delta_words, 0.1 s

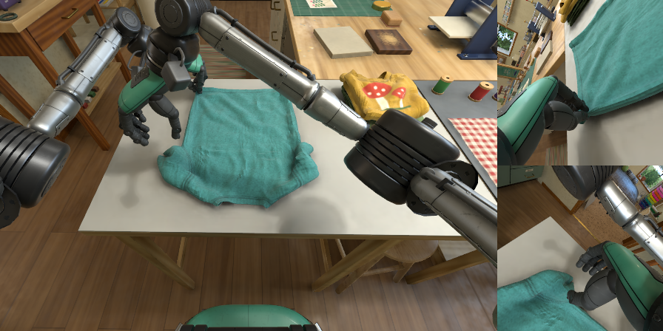R -172 321 310, 5 100 2, -99 5 -16, 44, tips 15 17 124, 21 77 125, 4 77 125, -12 76 122, -28 78 109. L -146 390 561, 3 96 27, -98 9 -19, 0, tips 15 -43 124, 21 -53 126, 3 -48 126, -13 -47 122, -28 -49 109. Base. Head 0 46. Camera 1281, 0 80 60, 100 0 0

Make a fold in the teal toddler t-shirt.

R left 16 down 11 near 8 ccw 1 open 1t500500500i500500500m500500500r500500500l500500500 L right 0t506459474i497526487m503513493r500500500l500500500 B500500500
